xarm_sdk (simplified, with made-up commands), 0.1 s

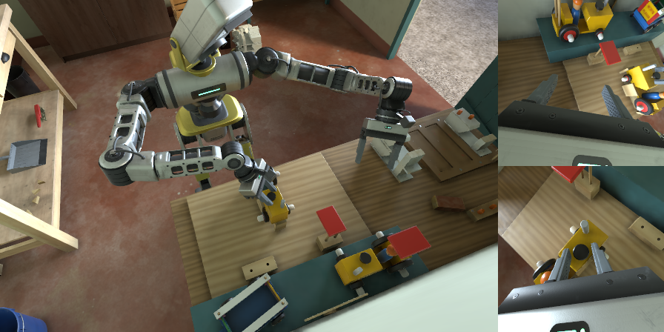R 471 74 157, 31 41 -86, 79 -61 -1, 39. L 517 385 237, 54 -39 -75, -51 -86 8, 84. Base. Camera 809 -86 918, -52 15 -84, 34 94 -5
right.set_servo_cartesian([470.7, 73.8, 157.1, -179.5, -31.1, 52.2])
right.set_gripper_position(304)
left.set_servo_cartesian([517.2, 385.2, 237.4, 174.2, -41.2, -26.9])
left.set_gripper_position(648)
base.move(0.0, 0.0, 0.0)

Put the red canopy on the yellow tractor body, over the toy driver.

right.set_servo_cartesian([468.1, 67.0, 175.0, -179.4, -32.1, 52.6])
left.set_servo_cartesian([539.7, 338.8, 239.5, 172.8, -32.5, -19.5])
left.set_gripper_position(601)
